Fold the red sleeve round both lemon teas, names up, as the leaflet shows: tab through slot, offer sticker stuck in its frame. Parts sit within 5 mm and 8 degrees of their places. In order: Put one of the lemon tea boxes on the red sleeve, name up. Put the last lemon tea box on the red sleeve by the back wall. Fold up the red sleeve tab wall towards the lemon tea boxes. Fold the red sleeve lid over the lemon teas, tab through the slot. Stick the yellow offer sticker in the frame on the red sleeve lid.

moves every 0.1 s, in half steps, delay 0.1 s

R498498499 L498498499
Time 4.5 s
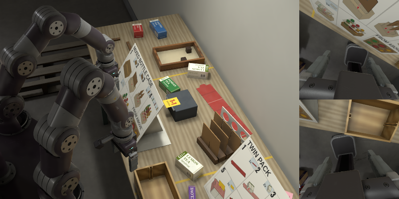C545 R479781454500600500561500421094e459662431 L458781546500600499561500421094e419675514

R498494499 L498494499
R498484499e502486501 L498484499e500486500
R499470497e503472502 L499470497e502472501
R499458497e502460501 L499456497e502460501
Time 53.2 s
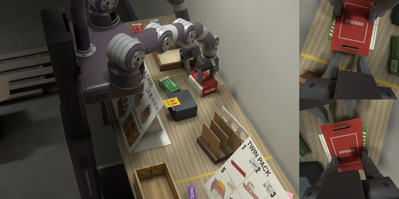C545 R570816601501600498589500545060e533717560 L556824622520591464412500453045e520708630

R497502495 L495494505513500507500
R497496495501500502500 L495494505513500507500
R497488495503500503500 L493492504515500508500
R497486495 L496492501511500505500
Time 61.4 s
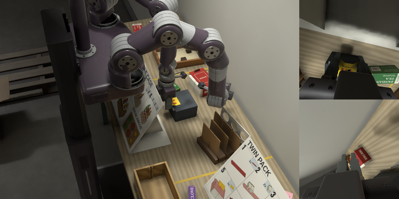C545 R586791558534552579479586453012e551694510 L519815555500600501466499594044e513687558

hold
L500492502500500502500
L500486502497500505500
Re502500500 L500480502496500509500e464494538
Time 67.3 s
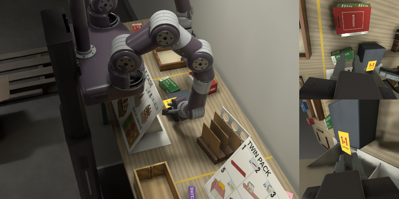C545 R525807545465563569528577443020e543701504 L544791607506596473522472406022e514671614

R474520504
R480510514
R482504522
R488500524
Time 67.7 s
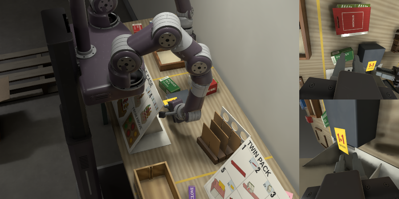C545 R521811546464563569528578444020e542706505 L544791607506596473522472406022e514671614

R490496522
R491496518500500500495
R493496511
R497498503500500500495
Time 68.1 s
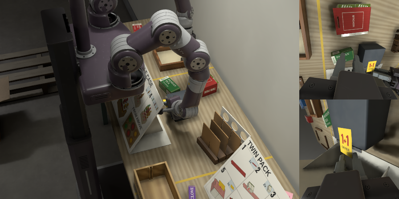C545 R519811551464563569528578444020e540706510 L544791607506596473522472406022e514671614

R500498500500500500495
hold
R498498501500500500497
hold
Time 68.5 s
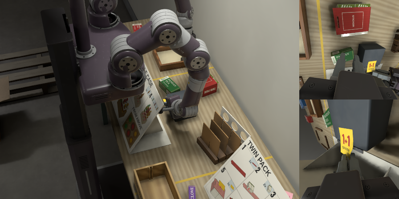C545 R519810551464563569528578444009e540705510 L544791607506596473522472406022e514671614

R498498500500500500497
hold
hold
R498498501
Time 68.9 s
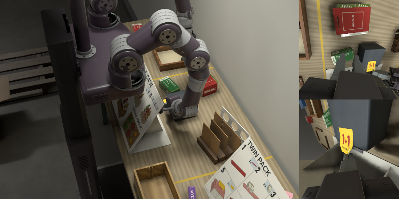C545 R519810551464563569528578444000e540705510 L544791607506596473522472406022e514671614

R501490502
R504480501
R506476501
R507474504
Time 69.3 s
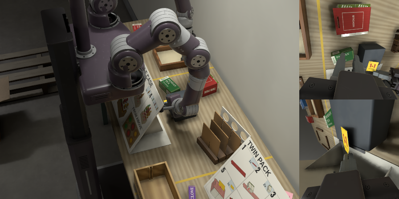C545 R519808552464563569528578444000e540703511 L544791607506596473522472406022e514671614

R513468505
R521464507
R525462508
R528460511 L498498500500498502500
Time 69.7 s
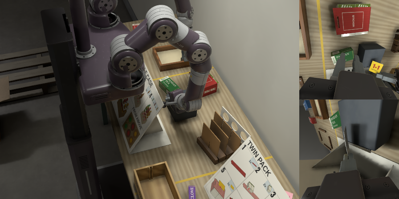C545 R523802553464563569528578444000e541697511 L544791607506596473522472406022e514671614

R541454517 L499496498497492505500
R551450519 L498496493492482508500
R552450523498508508500 L498494491486470515500
R545458526496518516500 L501492488483458520500
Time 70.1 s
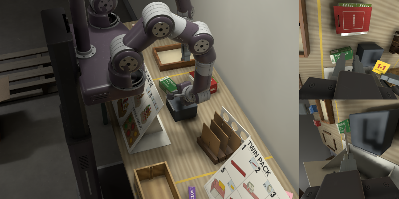C545 R531793556464563569528578443000e542689513 L544791606504595470528471409022e515671614

R531468526494528525500 L501492486477450525500
R520478526490534531500 L502490484474446529500
R515482524490538532500 L502488482474444531500
R515484524490540532500 L502488482474442531500
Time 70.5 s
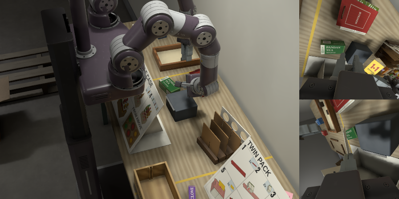C545 R539786561467561572505577436000e543684515 L545789604500590457562466429022e517673618

R513484524490540532500 L504488483474442531500
R513484524489538534500 L506488483474442529500
R515482524489538534500 L508488484474442529500
R515484522490538532500 L506490485474446529500
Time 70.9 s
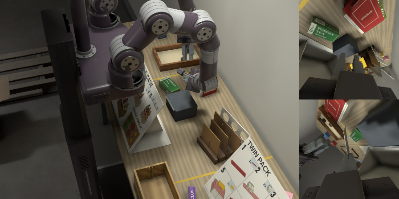C545 R542783567473560575468568434000e543681518 L546787600503581441591474468022e517677622

R515484522490538532500 L506490485477452525500
R513484524489538534500 L505490489480458522500
R515484522490538532500 L504492491486468515500
R513486522488538532500 L503494495491480510500
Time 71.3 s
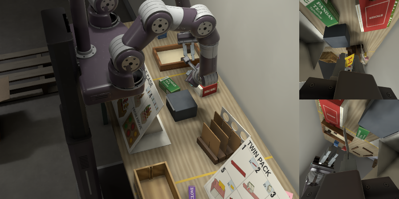C545 R545780572479561577436551442000e543678521 L548785597511572431599491506022e517679625

R513486522490536531500 L499496496495490503500
R509492523492530525500 L499498498
R503506530494520517500 L498498500500500500500
R497522538498512510500 L498498500
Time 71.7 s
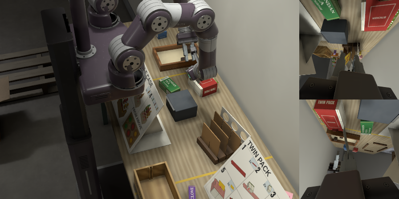C545 R548778577485563576414530458000e541675525 L548785597515569429599495516022e516680626

R494530540499506504500
R494528533
R495516519
hold
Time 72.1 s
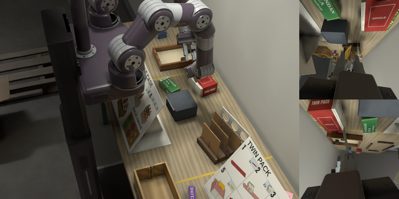C545 R548783585486563576411525463000e540680532 L548785597514569429599496516022e516680626

hold
hold
hold
hold
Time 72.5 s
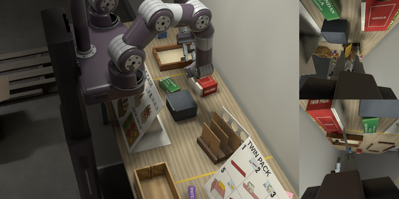C545 R547784586486563576411526463000e540681533 L548785597514569429599496516022e516680626

L499500498
hold
hold
L499498498
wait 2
L498502491500494494500
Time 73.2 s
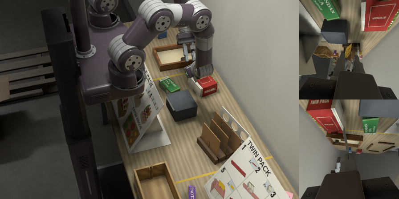C545 R547784586487563576411526463000e540681533 L548785596514569429599496516022e516680626

L496508484499486487500
L491514477499480481500
L490516475498476477500
L492516475499478479500
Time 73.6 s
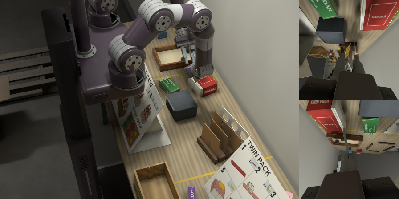C545 R547784586486563576411526463000e540681533 L548787594526567431596488524022e515681625

L497516479500482485500
L503516480500488490500
L507516481500492492500
L507514481
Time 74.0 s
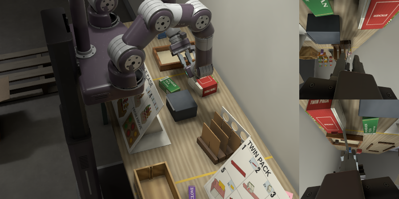C545 R547784586487563576411526463000e540681533 L547790589542563435590478536022e513685623

L506512483
L505506489
hold
hold
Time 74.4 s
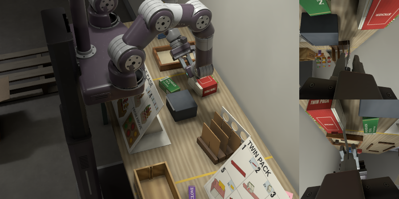C545 R547784586487563576411526463000e540681533 L549793586544562435589476538022e515688621

L498498500500498500495
hold
L496500499500500500495
hold
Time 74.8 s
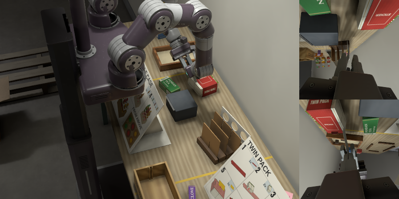C545 R547784586487563576411526463000e540681533 L549793586545562436589476539017e515688620

L499498498500500500497
hold
L498498500500500500497
L498498500
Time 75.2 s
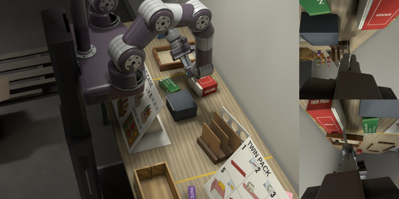C545 R547784586487563576411526463000e540681533 L549793586544562436589476538008e515688620

hold
hold
R497498497500500500518
hold
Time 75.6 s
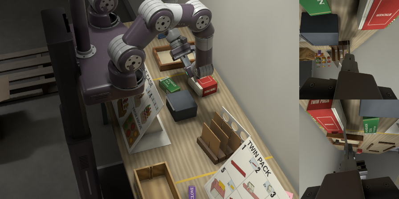C545 R547784586487563576411526463000e540681533 L549793586544562436589476538000e515688620

hold
hold
R498492493
R500482485
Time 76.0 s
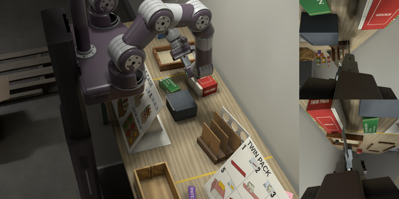C545 R547784586487563576411526463018e540681533 L549793586544562436589476538000e515688621

R499474479e502488492 Le493502496
R499472479500500500503e504476484
R500480484499494498505 L500498502503504497500
R501492494497486495500 L504500507506510491500
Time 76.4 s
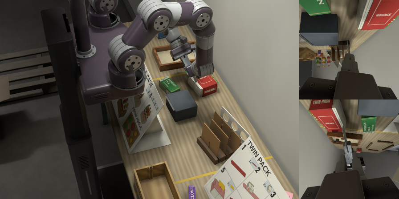C545 R547780582487563576411526463021e540676530 L549793586544562436589476538000e514688620

R503504503494474492506 L511502513512518484500
R504510507492462490500 L518502519517526480500
R504512507489450485507 L522502526521534472500
R507514506488442481500 L525502531525540467500
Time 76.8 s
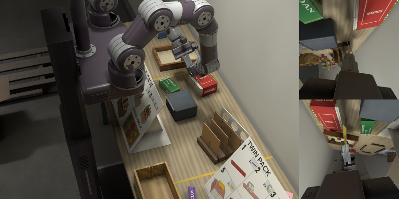C545 R548780582477567571420529447029e542676531 L551794589543563435590465525000e514689621

R509514506486438480508 L527502534527544466500
R509514506486438480500 L529502534527546466500
R509514504487438478508 L529502534528546464500
R512516503487438478500 L529502534528544464500
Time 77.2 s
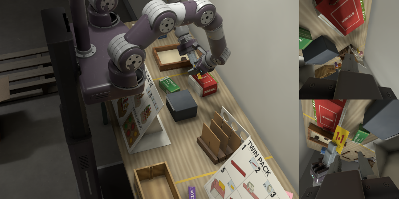C545 R550783584461577551454531417044e544679537 L557795596538565434581442489000e514691624

R514514503487438476507 L529502534528544464500
R516514504488438474500 L531502534527544466500
R517514504488438472508 L525506531525540467500
R517514504489440470500 L522510526521534472500
